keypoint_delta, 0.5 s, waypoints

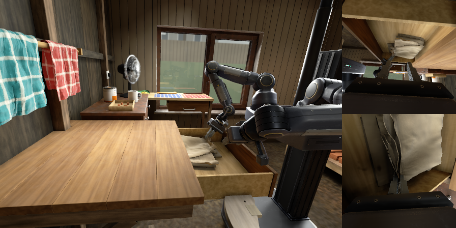R 256 440 970, -55 83 -5, -83 -55 -7, 5. L 245 270 559, -7 64 76, -100 -1 -9, 45. Base. Camera 1156, 1 28 96, 100 -4 0

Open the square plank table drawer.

R502499504508504502515511502 L500500500 B500500500
